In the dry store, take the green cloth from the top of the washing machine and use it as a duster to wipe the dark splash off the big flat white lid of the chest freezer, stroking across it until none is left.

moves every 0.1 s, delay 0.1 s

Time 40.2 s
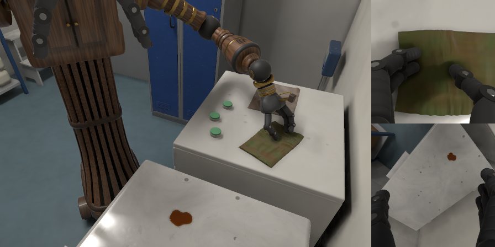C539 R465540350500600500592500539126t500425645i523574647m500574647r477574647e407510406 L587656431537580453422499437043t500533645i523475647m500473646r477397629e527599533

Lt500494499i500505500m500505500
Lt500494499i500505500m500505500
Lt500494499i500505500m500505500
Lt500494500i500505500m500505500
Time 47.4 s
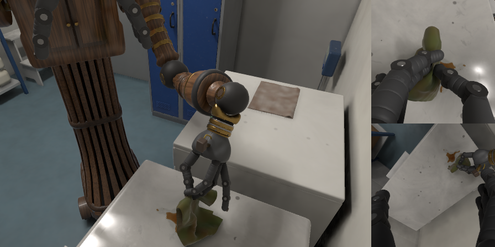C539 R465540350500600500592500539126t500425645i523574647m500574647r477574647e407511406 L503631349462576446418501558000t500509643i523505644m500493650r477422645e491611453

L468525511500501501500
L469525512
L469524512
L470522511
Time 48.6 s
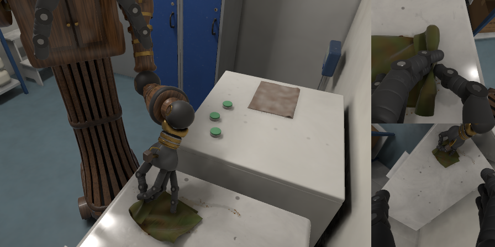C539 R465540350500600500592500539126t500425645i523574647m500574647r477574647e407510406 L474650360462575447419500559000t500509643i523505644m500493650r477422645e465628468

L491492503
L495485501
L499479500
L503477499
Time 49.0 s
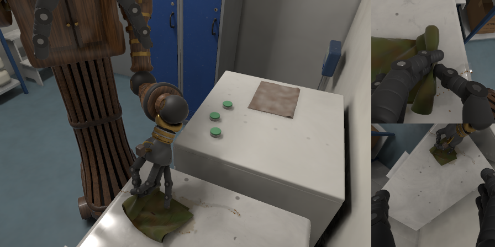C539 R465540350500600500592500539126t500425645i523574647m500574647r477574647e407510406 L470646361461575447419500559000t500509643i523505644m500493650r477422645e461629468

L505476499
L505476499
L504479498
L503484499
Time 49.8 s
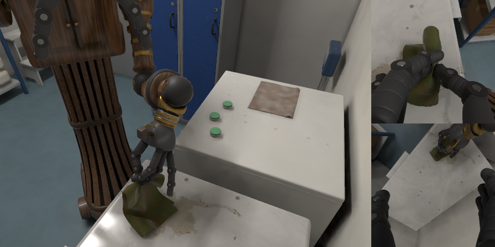C539 R465540350500600500592500539126t500425645i523574647m500574647r477574647e407510406 L473632360461575447419500559000t500509643i523505644m500493650r477422645e465626462

hold
hold
hold
hold
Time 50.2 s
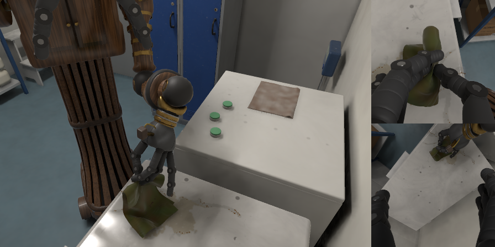C539 R465540350500600500592500539126t500425645i523574647m500574647r477574647e407510406 L473632360461575447419500559000t500509643i523505644m500493650r477422645e465626462

hold
hold
hold
hold
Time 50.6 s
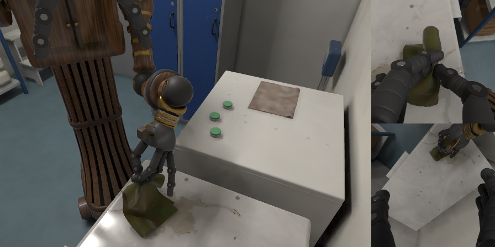C539 R465540350500600500592500539126t500425645i523574647m500574647r477574647e407510406 L473633360461575447419500559000t500509643i523505644m500493650r477422645e465626462

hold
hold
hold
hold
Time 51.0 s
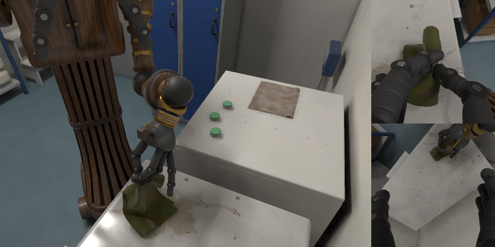C539 R465540350500600500592500539126t500425645i523574647m500574647r477574647e407510406 L473633360461575447419500559000t500509643i523505644m500493650r477422645e465626462

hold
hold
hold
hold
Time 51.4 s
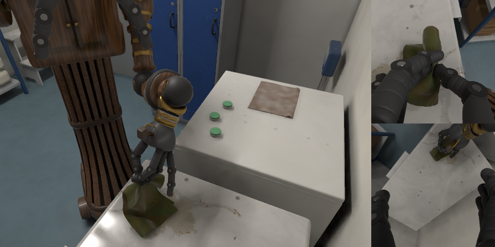C539 R465540350500600500592500539126t500425645i523574647m500574647r477574647e407510406 L473633360461575447419500559000t500509643i523505644m500493650r477422645e465626462

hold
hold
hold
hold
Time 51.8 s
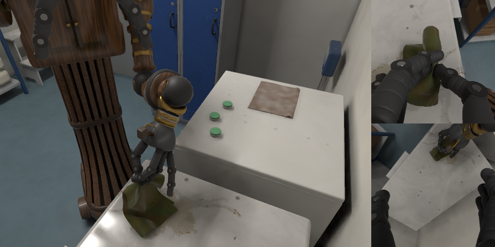C539 R465540350500600500592500539126t500425645i523574647m500574647r477574647e407510406 L473633360461575447419500559000t500509643i523505644m500493650r477422645e465626462

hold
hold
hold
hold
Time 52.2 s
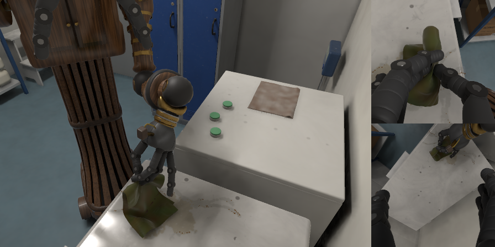C539 R465540350500600500592500539126t500425645i523574647m500574647r477574647e407510406 L473633360461575447419500559000t500509643i523505644m500493650r477422645e465626462

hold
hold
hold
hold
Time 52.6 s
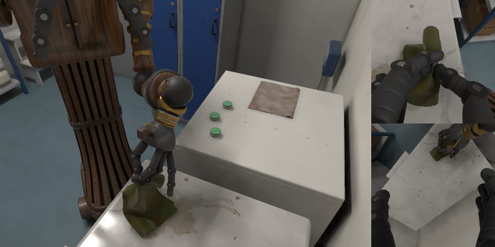C539 R465540350500600500592500539126t500425645i523574647m500574647r477574647e407510406 L473633360461575447419500559000t500509643i523505644m500493650r477422645e465626462

L496499504500502500500
L492499510499504500500
L485499518499508501500
L478497524498512502500
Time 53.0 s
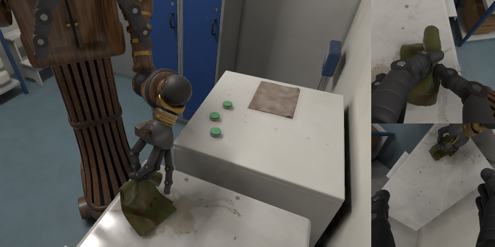C539 R465540349500600500592500539126t500425645i523574647m500574647r477574647e407510406 L470632363459575448422500562000t500509643i523505644m500493650r477422645e464626464

L475492526498515503500
L474487526498516503500
L477482523498515502500
L480481519498514502500
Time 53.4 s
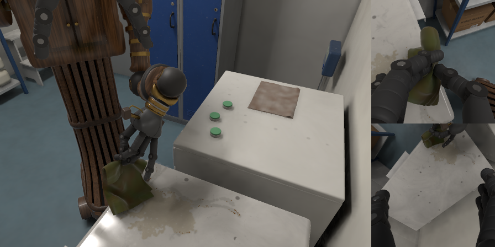C539 R465540350500600500592500539126t500425645i523574647m500574647r477574647e407510406 L459628375446572456437500578000t500509643i523505644m500493650r477422645e460629468

L487487511499510502500
L494496503500506502500
L500507495500503501500
L505515489
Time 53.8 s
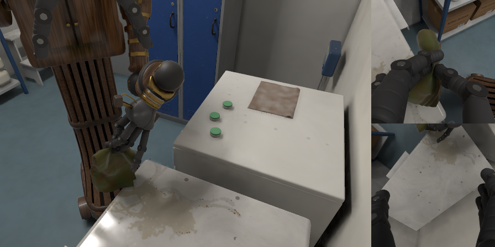C539 R465540350500600500592500539126t500425645i523574647m500574647r477574647e407510406 L454624379439570463448500585000t500509643i523505644m500493650r477422645e459628467

L508520483
L510521480
L512516476501497499500
L515509472501493498500
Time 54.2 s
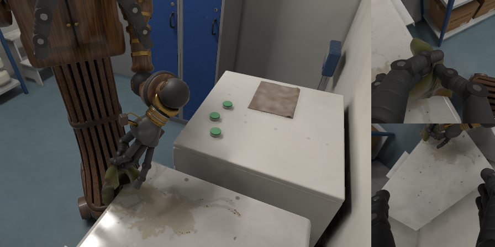C539 R465540350500600500592500539126t500425645i523574647m500574647r477574647e407510406 L458633371439570463448499585000t500509643i523505644m500493650r477422645e462627465

L517504470501491498500
L519501470501491498500
L524499473501491497500
L530499477501491498500
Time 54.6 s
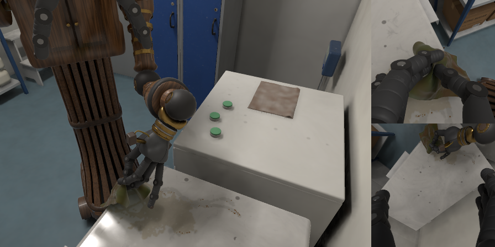C539 R465540350500600500592500539126t500425645i523574647m500574647r477574647e407510406 L466635357446572457438499578000t500509643i523505644m500493650r477422645e467622458

L535500483501493499500
L538500488500494499500
L540499491500494499500
L541499493500494499500
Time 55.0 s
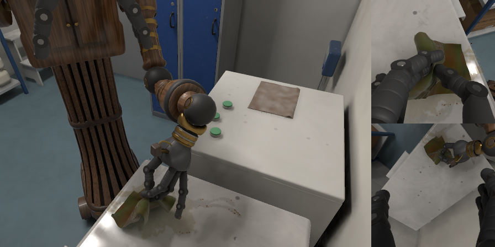C539 R466540350500600500592500539126t500425645i523574647m500574647r477574647e407510406 L482635350452574453430499571000t500509643i523505644m500493650r477422645e477617453

L541499494500494499500
L540499494501495499500
L540499494501495499500
L540499494500495499500
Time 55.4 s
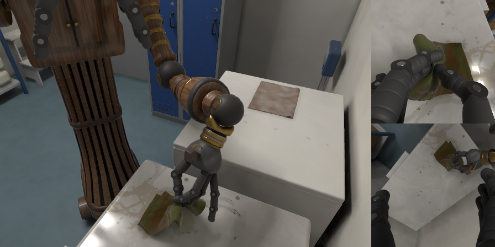C539 R465540350500600500592500539126t500425645i523574647m500574647r477574647e407510406 L501635346456575450424499565000t500509643i523505644m500493650r477422645e488610451

L540499495500495499500
L541496497500494499500
L541490503
L541483510500498500500
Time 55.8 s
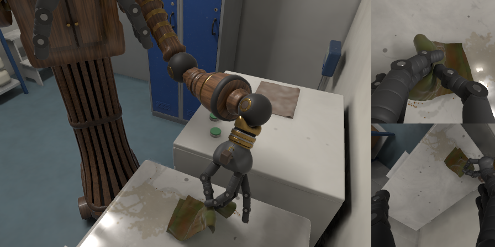C539 R465540350500600500592500539126t500425645i523574647m500574647r477574647e407510406 L519634344461575447419500559000t500509643i523505644m500493650r477422645e498602449

L541478516
L540475520
L536476519500500499500
L530480517
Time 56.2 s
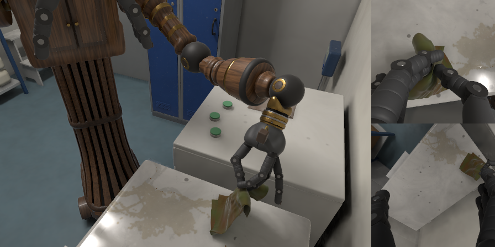C539 R466540350500600500592500539126t500425645i523574647m500574647r477574647e407510406 L538624351462575447419500558000t500509643i523505644m500493650r477422645e509594451

L519489513
L507501511
L494514510
L484524510
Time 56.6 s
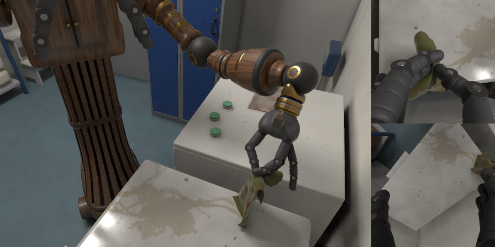C539 R465540350500600500592500539126t500425645i523574647m500574647r477574647e407510406 L544622356462576447419500558000t500509643i523505644m500493650r477422645e514591454

L476528510
L472526511
L467517513
L463508516
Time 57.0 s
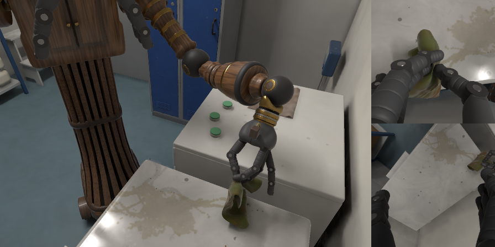C539 R465540350500600500592500539126t500425645i523574647m500574647r477574647e407511406 L533633361462576447419501558000t500509643i523505644m500493650r477422645e510604461

L462503517
L461500517
L461499516
L462500516
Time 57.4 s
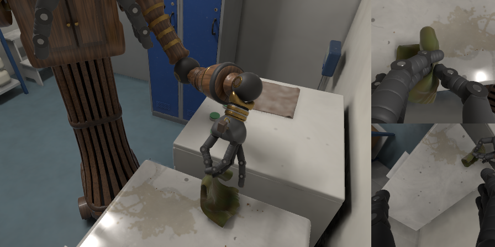C539 R465540350500600500592500539126t500425645i523574647m500574647r477574647e407511406 L516635369463576446419501558000t500509643i523505644m500493650r477422645e502617472

L462500516
L461500517
L461500517
L461500516
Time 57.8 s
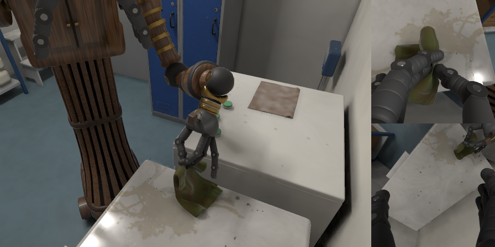C539 R465540350500600500592500539126t500425645i523574647m500574647r477574647e407510406 L499635377462576446419501558000t500509643i523505644m500493650r477422645e493626479

L462500516
L462500517
L461500517
L462499516
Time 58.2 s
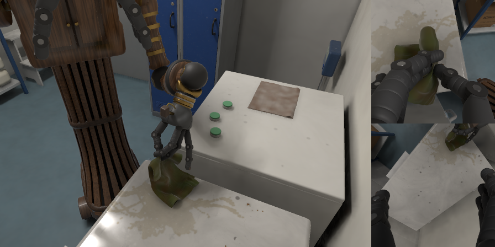C539 R465540350500600500592500539126t500425645i523574647m500574647r477574647e407510406 L482635384462576446419501558000t500509643i523505644m500493650r477422645e479632485

L464498516
L469495515
L482484513
L496474511
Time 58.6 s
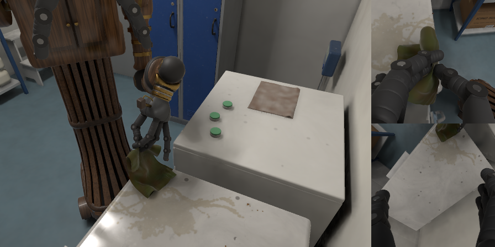C539 R465540350500600500592500539126t500425645i523574647m500574647r477574647e407511406 L467633391462575446419501558000t500509643i523505644m500493650r477422645e461636488

L507468509
L512466507
L510473506
L505483504
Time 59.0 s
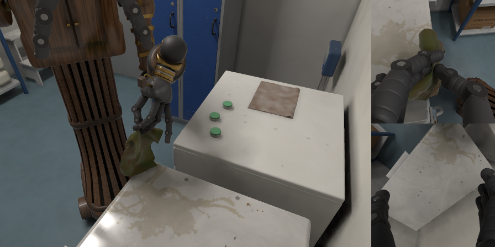C539 R466540350500600500592500539126t500425645i523574647m500574647r477574647e407510406 L471619395462576446419501558000t500509643i523505644m500493650r477422645e467635484

L502492502
hold
hold
hold
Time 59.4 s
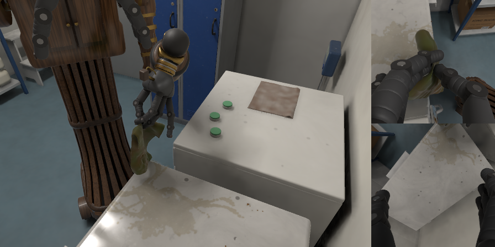C539 R465540350500600500592500539126t500425645i523574647m500574647r477574647e407510406 L471616396462576447419500558000t500509643i523505644m500493650r477422645e472633483

hold
hold
hold
hold
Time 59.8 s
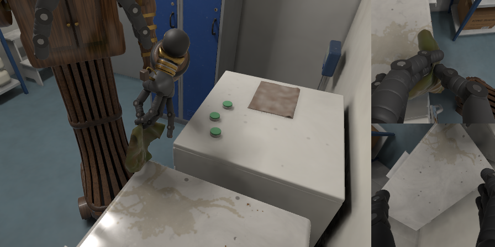C539 R465540350500600500592500539126t500425645i523574647m500574647r477574647e407510406 L472616396462576447419500558000t500509643i523505644m500493650r477422645e472633483

hold
hold
hold
hold
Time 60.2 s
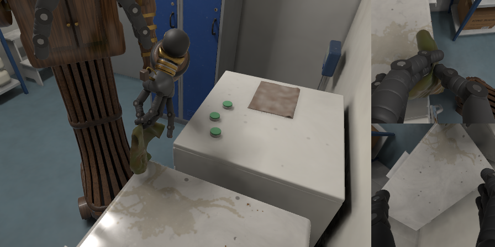C539 R465540350500600500592500539126t500425645i523574647m500574647r477574647e407510406 L472616396462576447419500558000t500509643i523505644m500493650r477422645e472633483

hold
hold
hold
hold
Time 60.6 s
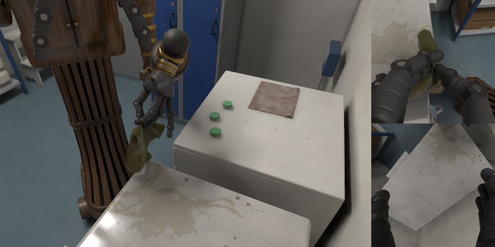C539 R465540350500600500592500539126t500425645i523574647m500574647r477574647e407510406 L472616396462576447419500558000t500509643i523505644m500493650r477422645e472633483

hold
hold
hold
L496500497500502501500
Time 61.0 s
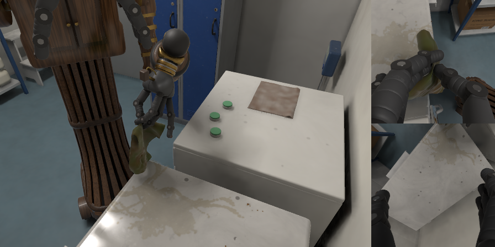C539 R465540350500600500592500539126t500425645i523574647m500574647r477574647e407510406 L472616396462576447419500558000t500509643i523505644m500493650r477422645e472633483

L492502492499504502500
L485504485497508503500
L478506480496512504500
L474508476496515505500
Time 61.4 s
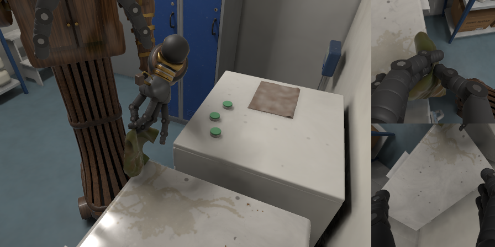C539 R465540350500600500592500539126t500425645i523574647m500574647r477574647e407510406 L466618391454573449425499566000t500509643i523505644m500493650r477422645e469633480

L472509473495516505500
L472509472495516505500
L473509474495515505500
L479508477496513505500
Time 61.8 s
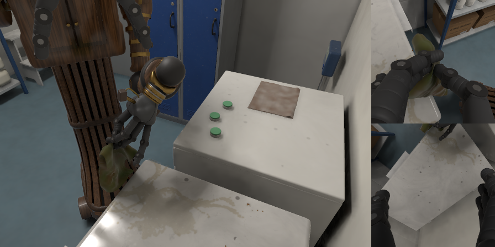C539 R465540350500600500592500539126t500425645i523574647m500574647r477574647e407510406 L453622379437565458443499582000t500509643i523505644m500493650r477422645e460630471

L486508481497510504500
L494511483498506502500
L500513482
L505516480
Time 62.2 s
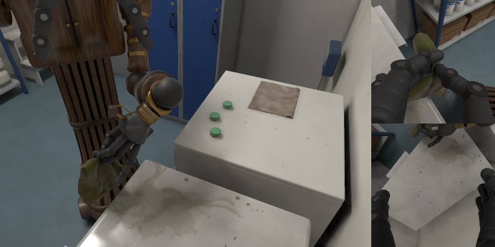C539 R465540350500600500592500539126t500425645i523574647m500574647r477574647e407510406 L448627371429560464455499589000t500509643i523505644m500493650r477422645e458627464

L509519477
L513517476500497498500
L517512475501495497500
L522505474502492496500
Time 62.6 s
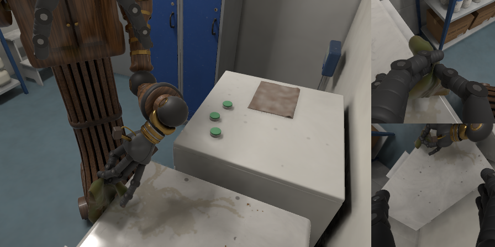C539 R465540350500600500592500539126t500425645i523574647m500574647r477574647e407510406 L452634360430561463453500588000t500509643i523505644m500493650r477422645e462624459

L526501475503490495500
L528499478503489495500
L531499481503488496500
L535499485503487498500
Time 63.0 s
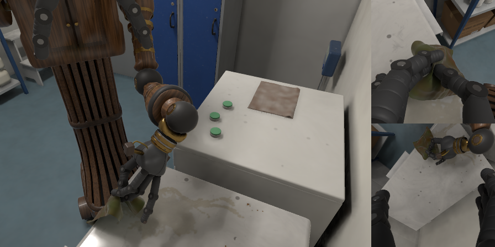C539 R465540350500600500592500539126t500425645i523574647m500574647r477574647e407510406 L464635349441568456440499580000t500509643i523505644m500493650r477422645e469618452

L538499488502486499500
L540499490502485499500
L540499491502486499500
L540499491502486499500
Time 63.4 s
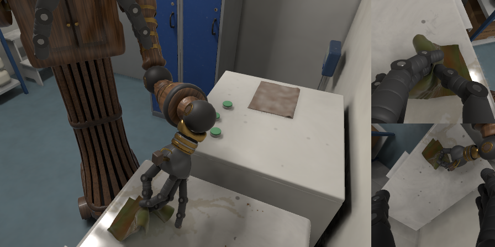C539 R466540350500600500592500539126t500425645i523574647m500574647r477574647e407510406 L482635343452570448424497565000t500509643i523505644m500493650r477422645e477615451

L539499492502486500500
L540499492502486500500
L540499491502486499500
L539499491502486499500
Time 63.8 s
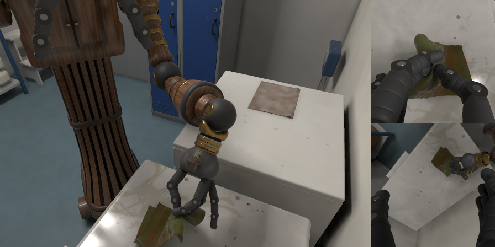C539 R465540350500600500592500539126t500425645i523574647m500574647r477574647e407510406 L500635338464572441412495548000t500509643i523505644m500493650r477422645e485611450

L540500493502485499500
L540499495502485500500
L540499499502486500500
L536499503502486499500
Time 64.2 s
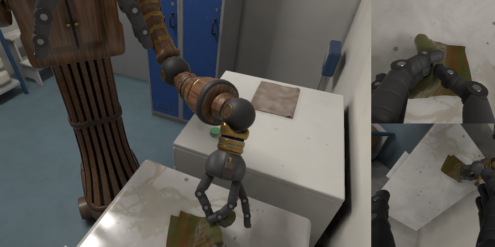C539 R465540350500600500592500539126t500425645i523574647m500574647r477574647e407510406 L518635335478575437404494527000t500509643i523505644m500493650r477422645e492605448

L534499508501485499500
L532499512500485499500
L532500516500485499500
L531499518500485499500
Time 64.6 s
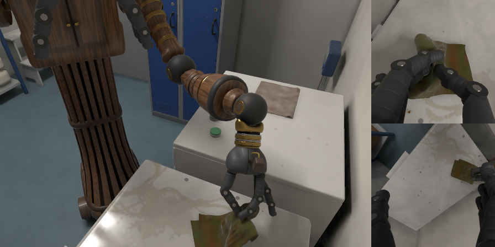C539 R465540350500600500592500539126t500425645i523574647m500574647r477574647e407510406 L534635339493576435400495505000t500509643i523505644m500493650r477422645e497605450

L529500521500485499500
L525499522500487499500
L522499523500489499500
L521499526500491499500
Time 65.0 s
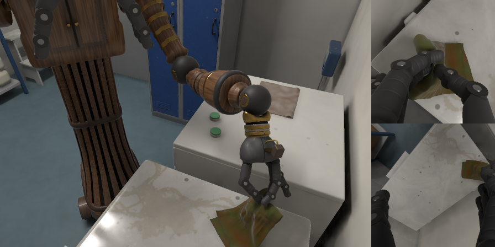C539 R465540350500600500592500539126t500425645i523574647m500574647r477574647e407510406 L547635348508576435401496483000t500509643i523505644m500493650r477422645e500609458

L520499530500494499500
L517499532500495499500
L515498533501495499500
L512492531501495499500
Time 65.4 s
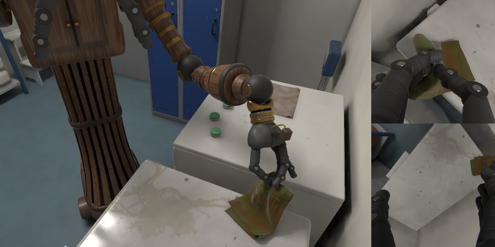C539 R465540350500600500592500539126t500425645i523574647m500574647r477574647e407510406 L556635361516576436404498473000t500509643i523505644m500493650r477422645e505613469

L508485527500495499500
L502479521500495500500
L498474516500496500500
L497472513500496499500
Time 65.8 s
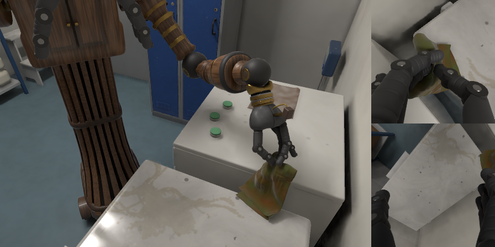C539 R465540350500600500592500539126t500425645i523574647m500574647r477574647e407510406 L559627372521575438406499466000t500509643i523505644m500493650r477422645e510615479

L497473512501496499500
L497478510501497500500
L498484507500498500500
L499492503
